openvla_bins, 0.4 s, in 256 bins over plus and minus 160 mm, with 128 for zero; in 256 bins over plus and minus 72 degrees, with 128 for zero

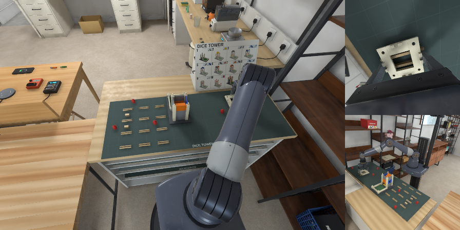R 399 -95 959, 0 60 80, 13 79 -59, 97. Base. Camera 747, 0 -60 -80

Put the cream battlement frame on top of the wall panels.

98 111 90 128 128 128 203 128 128 128
